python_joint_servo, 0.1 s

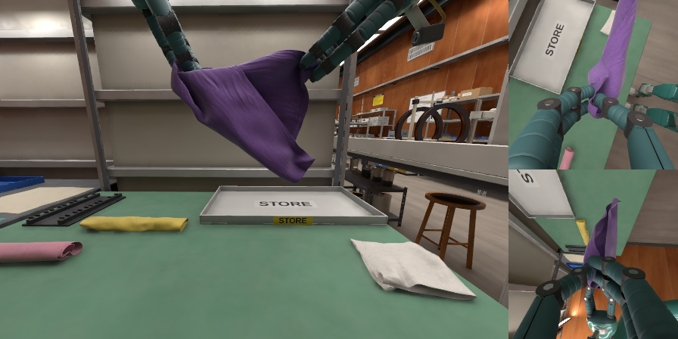R joints 77 61 -32 102 108 -75 -120, 477 -85 326, 18 72 -67, -98 9 -16, 0, tips 0 -6 146, 12 1 147, -12 3 148. L joints 100 60 -55 94 -71 86 -104, 485 94 324, 16 -40 -90, -96 -28 -5, 0, tips 0 9 148, 12 -6 148, -12 -7 148. Torso joints 484. Base. Head 0 12. Camera 201 0 234, 98 0 -20, 0 -100 0
right.servo_j([1.339, 1.065, -0.560, 1.780, 1.892, -1.315, -2.090])
right.gripper.move(0.000)
right.move_thumb(0.000, -0.006, 0.146)
right.move_index(0.012, 0.001, 0.147)
right.move_middle(-0.012, 0.003, 0.148)
left.servo_j([1.738, 1.051, -0.965, 1.641, -1.247, 1.504, -1.807])
left.gripper.move(0.000)
left.move_thumb(0.000, 0.009, 0.148)
left.move_index(0.012, -0.006, 0.148)
left.move_middle(-0.012, -0.007, 0.148)
torso.move(0.484)
base.move(0.000, 0.000, 0.000)
head.move(-0.001, 0.202)

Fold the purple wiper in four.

right.servo_j([1.468, 1.044, -0.602, 1.749, 1.847, -1.387, -1.999])
right.move_thumb(0.000, 0.006, 0.141)
right.move_index(0.012, -0.007, 0.143)
right.move_middle(-0.012, -0.008, 0.143)
left.servo_j([1.703, 1.078, -0.943, 1.662, -1.233, 1.474, -1.835])
left.move_thumb(0.000, -0.005, 0.141)
left.move_index(0.012, 0.004, 0.143)
left.move_middle(-0.012, 0.004, 0.144)
